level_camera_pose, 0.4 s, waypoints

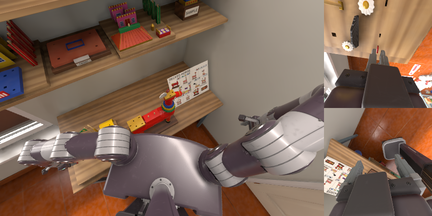R 441 645 182, 1 100 0, -20 1 -98, 94. L -627 955 59, -1 100 0, 50 1 -86, 13. Base. Camera 1044, 0 89 46, 100 0 0
R610661296501600500480501402094 L343739265499600500550501414013 B500500500

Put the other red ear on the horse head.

L343748265499600500550501413013
